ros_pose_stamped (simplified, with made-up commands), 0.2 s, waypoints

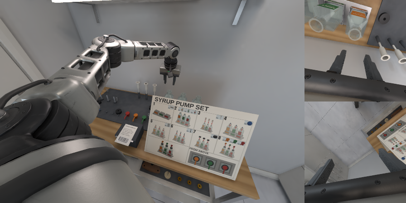R 371 -283 432, 0 0 -100, 0 100 0, 110. L 596 389 227, 26 12 -96, -40 91 0, 44. Base. Head 44 40. Camera 101 60 548, 55 54 -64, 70 -71 0
right_pose: {position: {x: 0.3705, y: -0.2834, z: 0.4322}, orientation: {x: 0.001, y: 1.000, z: 0.000, w: 0.000}}
right_gripper: {position: 0.1100}
left_pose: {position: {x: 0.5960, y: 0.3890, z: 0.2270}, orientation: {x: -0.205, y: 0.968, z: 0.031, w: 0.142}}
left_gripper: {position: 0.0442}
base: {forward: 0.0000, left: 0.0000, turn_left: 0.000}
head: {pan: 0.776, tilt: 0.690}

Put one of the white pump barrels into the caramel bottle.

right_pose: {position: {x: 0.3704, y: -0.2825, z: 0.4321}, orientation: {x: 0.001, y: 1.000, z: 0.000, w: 0.000}}
left_pose: {position: {x: 0.5895, y: 0.4377, z: 0.2170}, orientation: {x: -0.204, y: 0.963, z: 0.035, w: 0.174}}
base: {forward: 0.0000, left: -0.0001, turn_left: 0.000}
head: {pan: 0.773, tilt: 0.690}
